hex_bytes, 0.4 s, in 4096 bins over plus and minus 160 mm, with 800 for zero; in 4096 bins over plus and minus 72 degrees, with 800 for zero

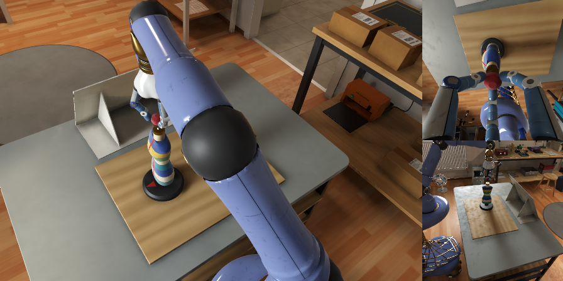R -97 557 570, 0 100 0, 100 0 -5, 28, tips 0 -22 146, 19 11 146, -19 11 146. Base. Camera 861, 5 74 67, 100 -6 0

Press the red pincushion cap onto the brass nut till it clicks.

7F87FF87380E7FE800E73800800800800800800800800800800800800
